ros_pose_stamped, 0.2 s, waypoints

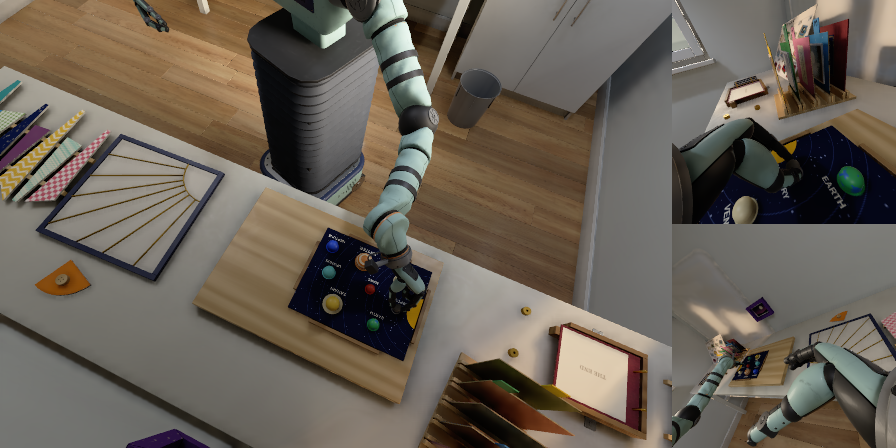R 394 -40 329, -45 86 -24, 88 38 -28, 81, tips 13 -10 103, 18 89 104, 3 90 105. L 459 735 57, 48 19 -86, 38 -93 0, 6, tips 13 -25 104, 14 -48 105, 6 -38 53. Base. Camera 708 705 807, -35 -25 -90, -69 72 7
right_pose: {position: {x: 0.3941, y: -0.0402, z: 0.3289}, orientation: {x: -0.504, y: -0.607, z: -0.239, w: 0.566}}
right_gripper: {position: 0.0806}
right_thumb: {thumb_x: 0.0126, thumb_y: -0.0103, thumb_z: 0.1033}
right_index: {index_x: 0.0178, index_y: 0.0890, index_z: 0.1043}
right_middle: {middle_x: 0.0034, middle_y: 0.0896, middle_z: 0.1053}
left_pose: {position: {x: 0.4586, y: 0.7355, z: 0.0572}, orientation: {x: -0.946, y: -0.185, z: -0.263, w: 0.050}}
left_gripper: {position: 0.0061}
left_thumb: {thumb_x: 0.0133, thumb_y: -0.0246, thumb_z: 0.1043}
left_index: {index_x: 0.0135, index_y: -0.0483, index_z: 0.1054}
left_middle: {middle_x: 0.0058, middle_y: -0.0383, middle_z: 0.0525}
base: {forward: 0.0000, left: 0.0000, turn_left: 0.000}

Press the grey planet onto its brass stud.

right_pose: {position: {x: 0.3942, y: -0.0401, z: 0.3288}, orientation: {x: -0.503, y: -0.607, z: -0.239, w: 0.567}}
left_pose: {position: {x: 0.4590, y: 0.7357, z: 0.0540}, orientation: {x: -0.946, y: -0.185, z: -0.263, w: 0.051}}
left_gripper: {position: 0.0000}
left_thumb: {thumb_x: 0.0141, thumb_y: -0.0367, thumb_z: 0.1011}
left_index: {index_x: 0.0148, index_y: -0.0374, index_z: 0.1012}
left_middle: {middle_x: 0.0058, middle_y: -0.0383, middle_z: 0.0524}
base: {forward: -0.0001, left: 0.0002, turn_left: 0.000}
